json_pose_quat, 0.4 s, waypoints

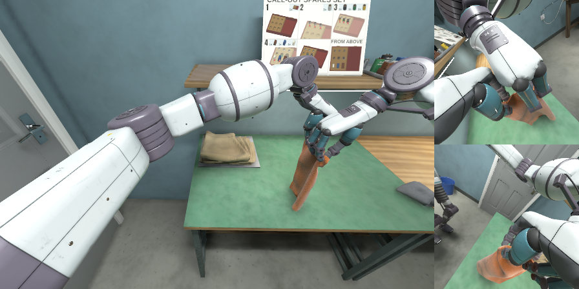R 612 -334 1069, 0 0 -100, 3 100 0, 0, tips 22 49 152, 30 70 154, 6 68 153. L 693 -339 1067, 0 0 -100, 4 100 0, 0, tips 21 -45 154, 30 -66 155, 5 -65 155. Base. Head 0 37. Camera 224 1 1403, 80 0 -60, 0 -100 0
{"right": {"position": [0.612, -0.334, 1.069], "rotation": [0.002, 0.014, 1.000, 0.000], "gripper": 0.000, "thumb": [0.022, 0.049, 0.152], "index": [0.030, 0.070, 0.154], "middle": [0.006, 0.068, 0.153]}, "left": {"position": [0.693, -0.339, 1.067], "rotation": [0.001, 0.018, 1.000, -0.002], "gripper": 0.000, "thumb": [0.021, -0.045, 0.154], "index": [0.030, -0.066, 0.155], "middle": [0.005, -0.065, 0.155]}, "base": [0.000, 0.000, 0.000], "head": [0.000, 0.648]}

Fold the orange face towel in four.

{"right": {"position": [0.612, -0.302, 1.056], "rotation": [0.003, 0.014, 1.000, 0.000], "thumb": [0.023, 0.063, 0.147], "index": [0.030, 0.060, 0.150], "middle": [0.006, 0.066, 0.152]}, "left": {"position": [0.695, -0.306, 1.053], "rotation": [0.001, 0.019, 1.000, -0.002], "thumb": [0.023, -0.066, 0.147], "index": [0.029, -0.051, 0.149], "middle": [0.006, -0.057, 0.151]}, "base": [0.000, 0.000, -0.001]}
